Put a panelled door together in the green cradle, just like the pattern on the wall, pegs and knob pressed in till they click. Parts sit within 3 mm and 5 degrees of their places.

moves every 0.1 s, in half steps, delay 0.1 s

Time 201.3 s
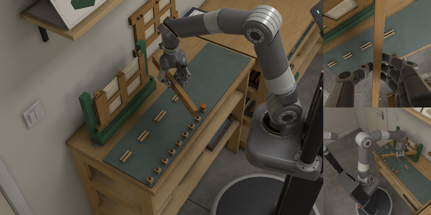C549 R497817566502600499587499550014t500479676i530516678m500516678r470516678e573707517

R526464452500464500500
R526464452500464500500
R526464452500464500500
R518464451500464502500
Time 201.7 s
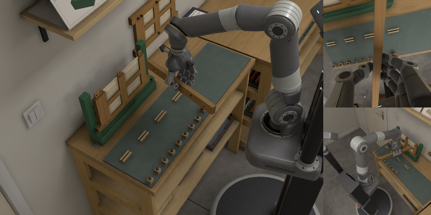C549 R503809556501600500570499572014t500479676i530516678m500516678r470516678e588704516

R510466451500464502500
R499468456500464500500
R489468461500464500500
R476472468500464500500
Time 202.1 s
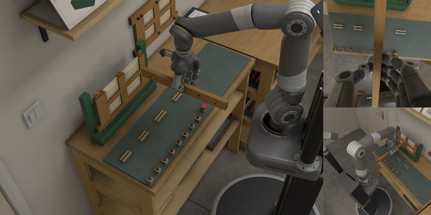C549 R504802545499600501547500588014t500479676i530516678m500516678r470516678e595703517

R468476479502462500500
R456482493502462502500
R447486506500464502500
R443490516500464500500
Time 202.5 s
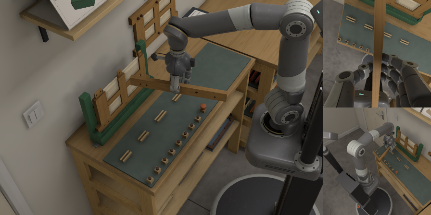C549 R496797542498600502520499598014t500479676i530516678m500516678r470516678e589704515

R440492523502464500500
R454496518502472502500
R479498510
hold
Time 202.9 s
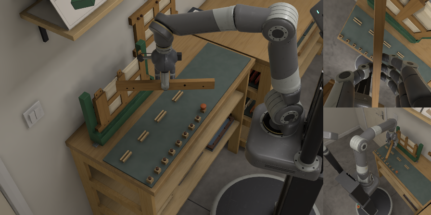C549 R485796545498600502497498600014t500479676i530516678m500516678r470516678e579705514

hold
hold
R477498512502484500500
R452496524502468502500
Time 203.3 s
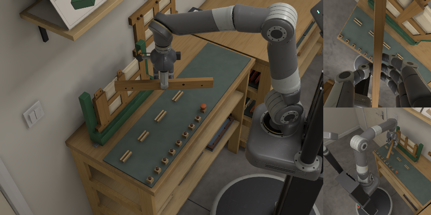C549 R485796546497600502495498600014t500479676i530516678m500516678r470516678e577706514

R439498531502464502500
R441498533504464500500
R445496534504464500500
R445498534504464502500
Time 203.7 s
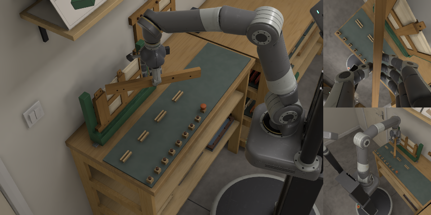C549 R472795553496600503468496595014t500479676i530516678m500516678r470516678e563710515

R445498534504464502500
R447498534502464502500
R445498536502462502500t500521491i500486495m500490496r500486495
R445498538504464502500
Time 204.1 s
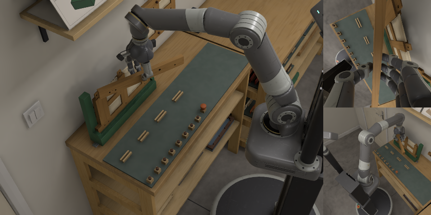C549 R460795560495600504443494582014t500479676i530516678m500516678r470516678e552715518

R447498536504464502500
R449498534504466502500
R449500534504472500500
R451500534504478500500
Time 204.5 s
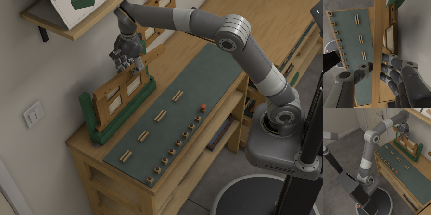C549 R448795568493600504423492564014t500479676i530516678m500516678r470516678e541723524

R457502531502484502500
R464502525502492502500
R472502520
R479502514
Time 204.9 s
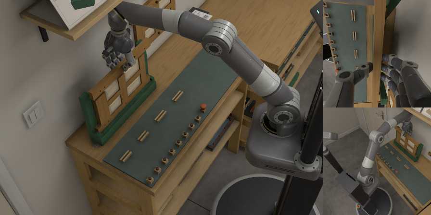C549 R439796574493600505418491556014t500479676i530516678m500516678r470516678e533730529

R489502507500500502500
R496502504
hold
hold
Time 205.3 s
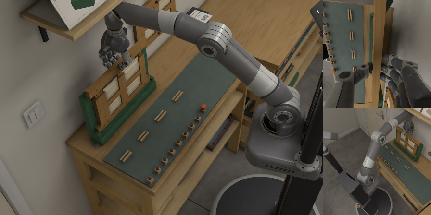C549 R436797575492600505418491556014t500479676i530516678m500516678r470516678e531732530

hold
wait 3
R500500502
R500504502
R500508502502498500500
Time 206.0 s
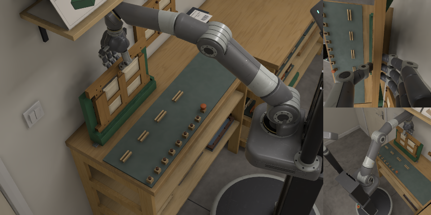C549 R436797576492600505418490556014t500479676i530516678m500516678r470516678e531732530

R500510500
R500510500500500500500
R500510500
R502510500
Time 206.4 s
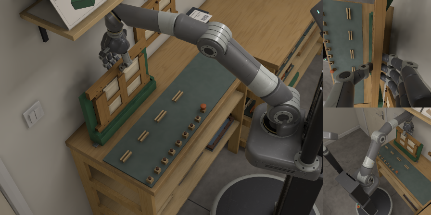C549 R436799576492600506417490555014t500479676i530516678m500516678r470516678e531732530

R500510500
R500510500
R500510500
R500510500
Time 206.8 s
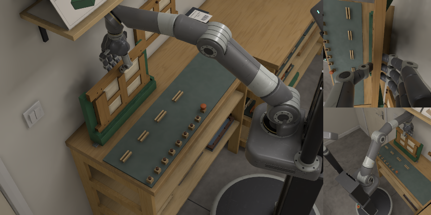C549 R436802576492600506417490555014t500479676i530516678m500516678r470516678e531732529

R500510500
R500510500
R502510500
R502508500
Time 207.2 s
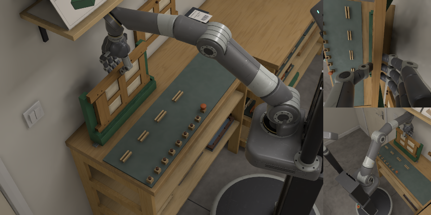C549 R436804576492600506417490555014t500479676i530516678m500516678r470516678e531732529

R500506500
hold
R500502500
hold
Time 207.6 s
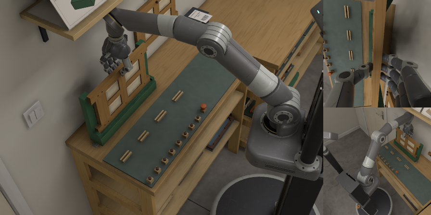C549 R436805576492599506417490555016t500477676i530517678m500517678r470517678e531732529

Ri500485494r500486494
Rt500516494i500489496m500493498r500489496
Rt500505498i500496499m500498499r500496499
Rt500499500i500501500m500501500r500501500
R500504500t500498500i500502500m500502500r500502500
Rt500497500i500503500m500503500r500503500
Rt500496500i500504500m500504500r500504500
Rt500495500i500507500m500506500r500507500
Rt500498500
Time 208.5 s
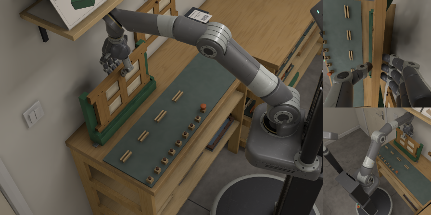C549 R436806576492600506417490555025t500473676i530521678m500521678r470521678e531732529

hold
hold
R500498500m500501500
R500492500
R502484500
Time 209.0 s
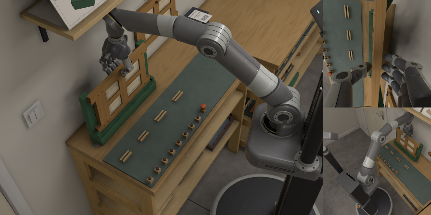C549 R436806576492600506417490555029t500472676i530525678m500525678r470525678e531732529

R506470498
R513458493
R528454480
R545460467
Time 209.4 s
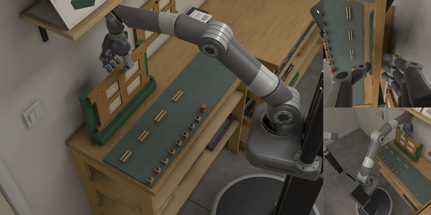C549 R438799575492599506417490555029t500473676i530525678m500525678r470525678e535728528

R564470457
R578480448
R585488442
R585490442
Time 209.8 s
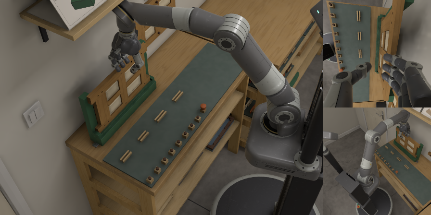C549 R453793565491599506417489555029t500473676i530525678m500525678r470525678e552715520

R576492448
R566494455
R547496468
R528496480
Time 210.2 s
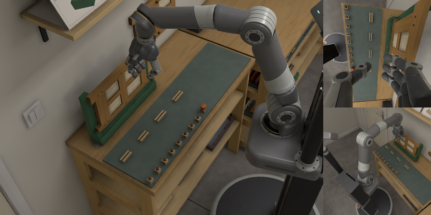C549 R469791554491599506417489555029t500473676i530525678m500525678r470525678e568708516

R513500491
hold
R500500500
hold
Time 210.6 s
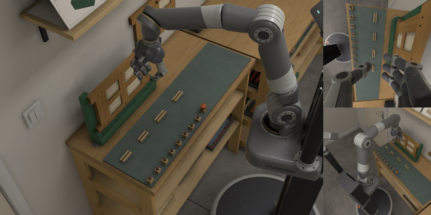C549 R471791552492599506417490555029t500473676i530525678m500525678r470525678e570708516

hold
Rt500491503i500514503m500509503r500514503
Rt500470507i500539506m500530506r500539506
Rt500449504i500571495m500546504r500571495
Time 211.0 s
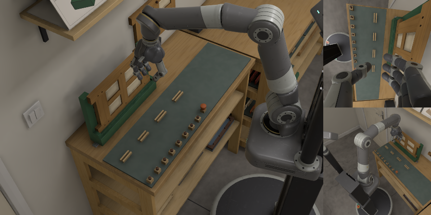C549 R471791552492600506417490555038t500469678i530533680m500530680r470532680e569708516

Rt500445497i500573483m500554497r500573483
Rt500462494i500558475m500539494r500551481
Rr500525486
Rt500488496i500517488r500516489
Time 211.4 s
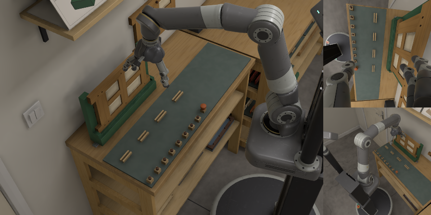C549 R471791552492600506417490555148t500415679i530613665m500587680r470610668e569708516

Ri500507495r500512491
R502502500t500500498i500503497m500496499r500509493
R508508497t500512500m500488500
R517518493500500498500
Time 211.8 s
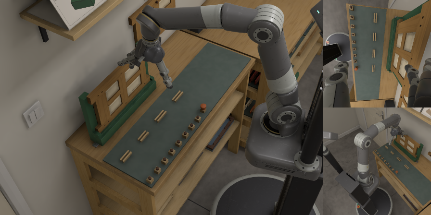C549 R472791552492599506417490555152t500410677i530623659m500587678r470624658e570708516

R533536489500500496500t500510499i500503497m500489499
R545552488502500496500t500508499m500489499
R559566491502500496500t500507499m500489499
R569574495502500494500t500506499m500488500
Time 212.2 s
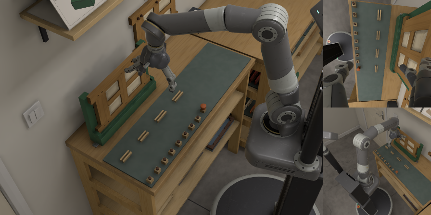C549 R480801550494600507417491555125t500423676i530620661m500571678r470624657e575706516

R570578500503502492500t500507500m500487501
R570578505t500507500m500487501
R569578509500500494500t500508500m500488500
R569580513503500492500t500509500m500489500
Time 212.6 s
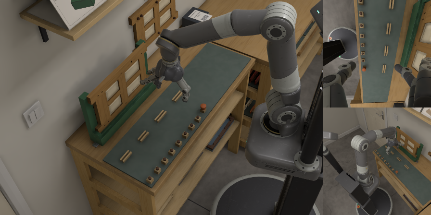C549 R495818551498600508417494556103t500430676i530620661m500556678r470624657e580705516

R565582515503500492500t500509500m500488500
R565582517502500494500t500510500m500488500
R563582519502500494500t500510500m500488500
R559582519502500494500t500510500m500488500
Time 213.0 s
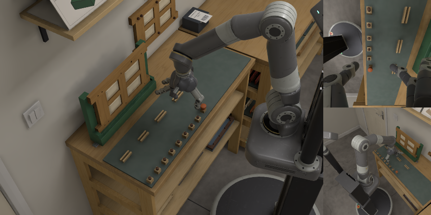C549 R510836554504599510417497556079t500440676i530620661m500542678r470624657e577706517

R547580516502500494500t500510500m500488500
R539574513t500511500m500487500e450514502
R527562510500500498500t500512500m500489500e452514502
R514546505502500498500t500512500m500494500
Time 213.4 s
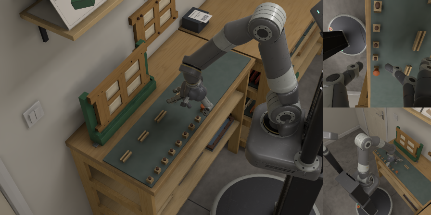C549 R520854558507599511417500556052t500452676i530620661m500528678r470624657e567709518

R506528502t500512500m500496500
R502514500t500512500
R502506500t500513500
Rt500505500
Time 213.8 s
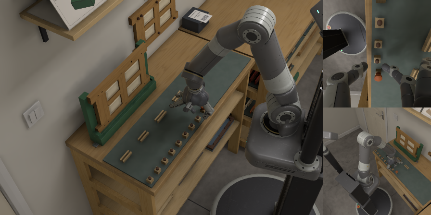C549 R521859558508599512417500556034t500465676i530620661m500523678r470624657e563710518

Rt500505498i500503497m500491497r500499501
Rt500504500i500505496m500500499r500500499
Rt500505499i500504496m500496498r500499500
Rt500509498i500501499m500491497r500496503
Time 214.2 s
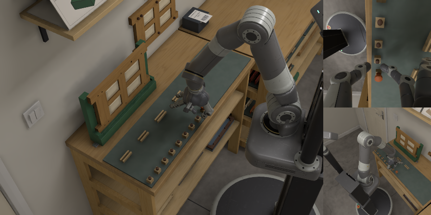C549 R521859558508599512417500556023t500472676i530620661m500519677r470623659e563710518

Rt500502500i500504496m500503501r500503497e494496504
Ri500503497m500506502r500503497
R500502500i500503497r500504497e482490505
R500502500t500499501i500503497e474488504
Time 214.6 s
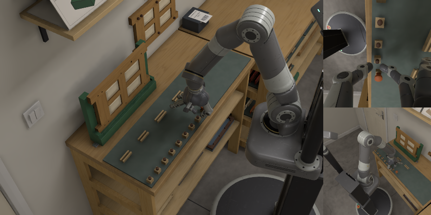C549 R521859558508599512417500556021t500476675i530619662m500520677r470618663e561709519

Ri500503497e471484506
Ri500503497r500505496e471484506
Rr500505496e469484508
Ri500505496e467482509
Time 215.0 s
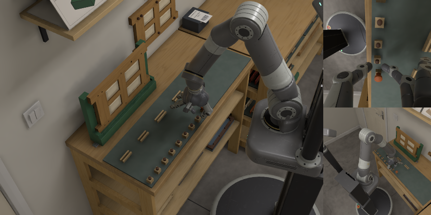C549 R521859558508599512417500556024t500475676i530616664m500522678r470622660e554705520

Re465482511
Rr500502498e463482513
Ri500505496e463482513
Ri500504496e463484513
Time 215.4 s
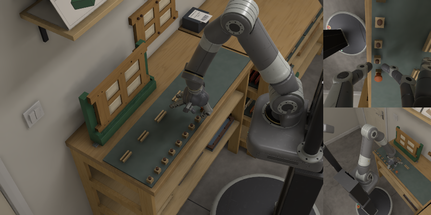C549 R521859558508599512417500556024t500475676i530621661m500522678r470623659e546701523

Re465484515
Ri500504496e467486515
Re467486515
Re467488515
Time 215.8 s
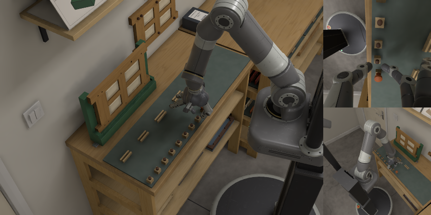C549 R521860558508599512417500556024t500475676i530621660m500522678r470623659e538698526

Re469488516
Re471490516
Re473490516
Ri500505496e475492514
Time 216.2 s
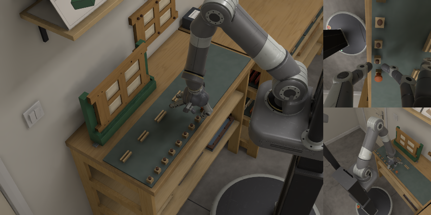C549 R521860558508599512417500556024t500475676i530621660m500522678r470623659e531696529

Re479492512
Ri500503497e483494509
R500498500e487494507
Re490494505
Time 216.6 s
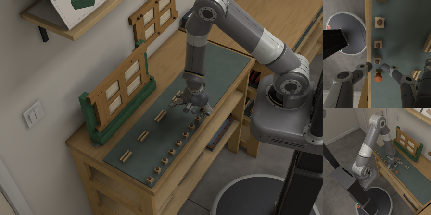C549 R521860558508599512417500556024t500475676i530625657m500522678r470623659e527695531

hold
R500498500e496496504
Re498498502
hold
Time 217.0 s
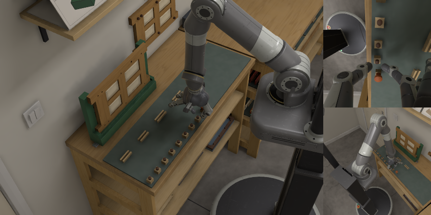C549 R521859558508599512417500556024t500475676i530625656m500522678r470623659e526694532

hold
hold
hold
R500504500
R500510500
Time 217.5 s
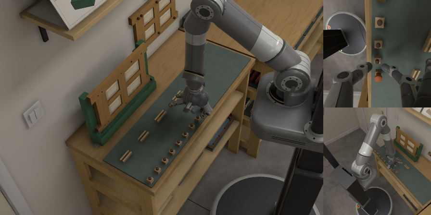C549 R521859558508599512417500556024t500475676i530625656m500522678r470623659e526695532

R500516500
R500520500
R500520500
R500516500
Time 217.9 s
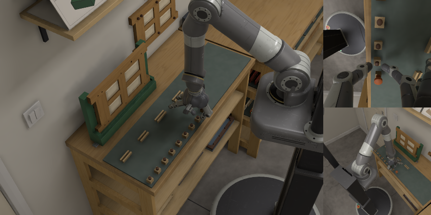C549 R521863558508599512417500556024t500475676i530625656m500522678r470623659e523698533

R500510502
hold
R500500500
Rt500504500m500496500r500502498
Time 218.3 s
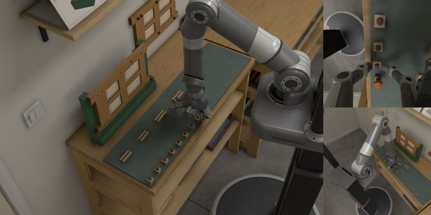C549 R521865559508599512417500556024t500475676i530625656m500522678r470623659e522700533

Rt500505500
Rt500505500m500495500
Rt500505500m500495500
Rt500505500m500495500
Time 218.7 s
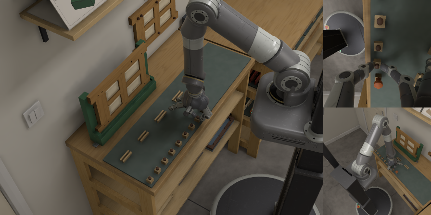C549 R521865558508599512417500556015t500480676i530625656m500518678r470622659e522700533

Rt500501500m500499500
Rt500504498i500497503m500493497r500501499
Ri500493506m500492497r500499501
Rt500506498i500493506m500491497r500498502
R500498500r500498502
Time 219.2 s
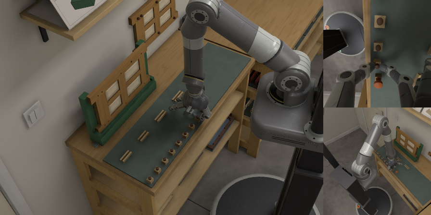C549 R521865558508599512417500556010t500482675i530621660m500516678r470621661e522699533

R500496500t500504499i500495504r500498502
R500490500t500504499i500495504
R500484500t500505498i500495504m500492497r500498502
R502482500t500506498i500496503m500490497r500497502
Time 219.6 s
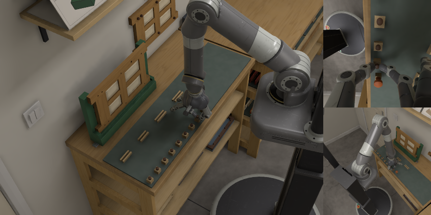C549 R521863558508599512417500556009t500483675i530615665m500515678r470618663e523698533

R502480500500502502500
R500472498502506504500t500507497i500497502m500488495r500497502
R498460496505508508500t500509497i500496502m500487495
R494448494509514513500i500496503m500486494r500501499
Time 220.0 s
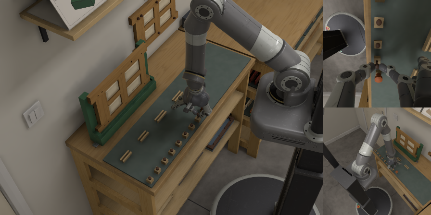C549 R521858558506599513419497558008t500483675i530611668m500514678r470610669e528692530

R489442489513518519500t500510497i500494503m500485494r500501499
R483444485514520521500t500510496i500494504m500484493r500501499
R477448480514522523500
R468456473512524525500i500494503m500483493r500502498
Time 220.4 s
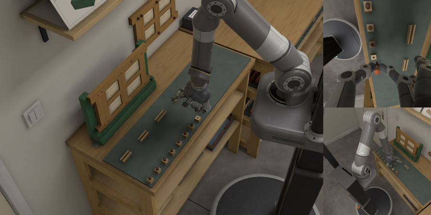C549 R518846556494597521429480568007t500484675i530605672m500514678r470606672e536682517

R460466469512524525500t500510496i500497502r500503498
R455478466512522527500
R449486464512520529500i500498501e499508432
R449496466510520529500i500499500e489518439
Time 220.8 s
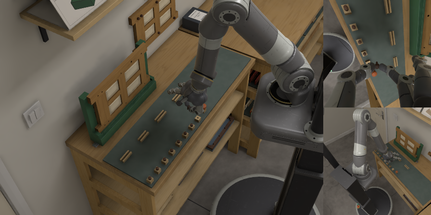C549 R508839549479592532448462576007t500484675i530601674m500514678r470605672e539680501

R446504468510520529500e480526442
R444510468508520529500i500499500r500503498
R442514467506520531500i500497501
R442516469505518533500
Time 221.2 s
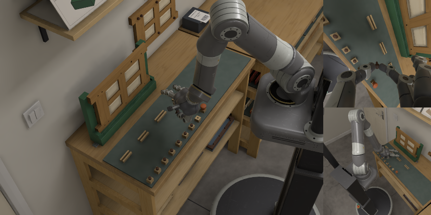C549 R496839542465584541471448580007t500484675i530599675m500514678r470605672e534687489

R442520471505518533500i500496501
R442522475503516532500
R442522477503516532500
R441522481503516534500
